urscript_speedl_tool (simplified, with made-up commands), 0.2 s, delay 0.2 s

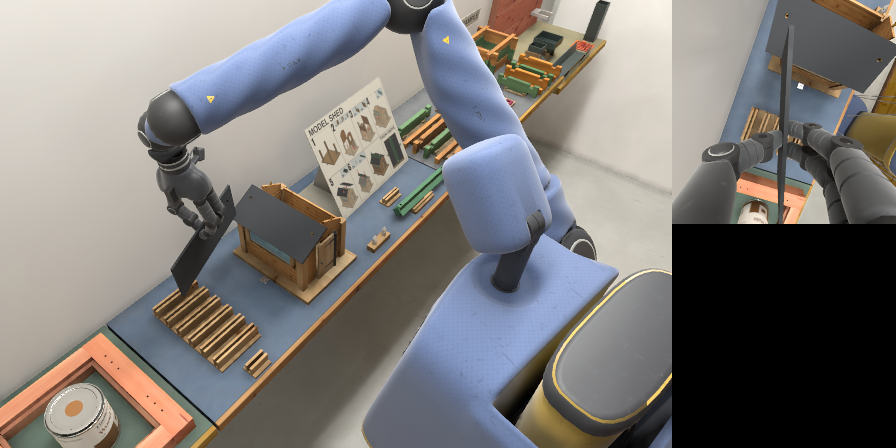R -272 795 789, 10 99 8, 93 -7 -36, 0, tips 0 -11 175, 15 10 177, -15 11 177. Base. Camera 1066, 1 70 71, 100 -2 0

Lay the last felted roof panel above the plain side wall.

speedl(in_tool([0.152, 0.110, -0.049, -0.12, 0.24, -0.64]), a=5)
rq_move(255)
set_thumb([0.000, 0.000, 0.000])
set_index([0.000, 0.000, 0.000])
set_middle([0.000, 0.000, 0.000])
set_base([0.000, 0.000, 0.00])
